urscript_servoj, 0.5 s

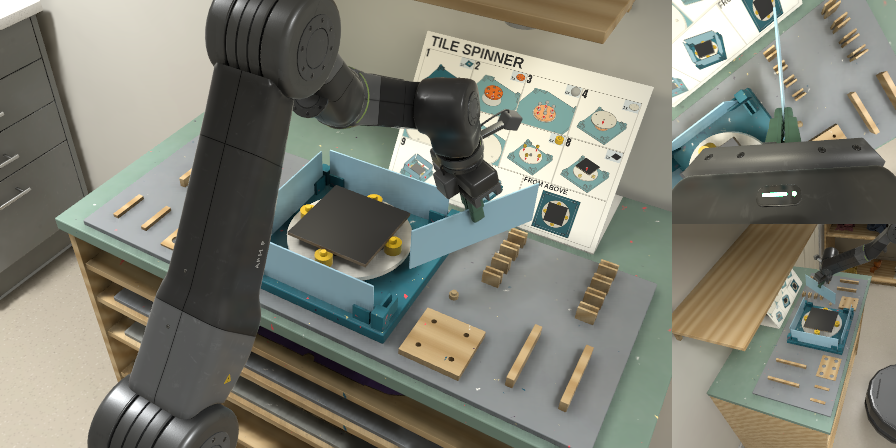R joints 0 40 80 -13 45 38, 655 -103 152, 27 -16 -95, -50 -86 0, 2. Torso joints 494. Base. Camera -214 -396 888, 64 41 -65, 53 -85 -1
servoj([0.0068, 0.7005, 1.3953, -0.2281, 0.7771, 0.6637])
rq_move(250)
set_torso([0.494])
set_base([0.000, 0.000, 0.0000])

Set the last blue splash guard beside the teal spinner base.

servoj([-0.0364, 0.5970, 1.5505, -0.0912, 0.6857, 0.2460])
rq_move(255)
set_base([0.000, 0.000, 0.0002])
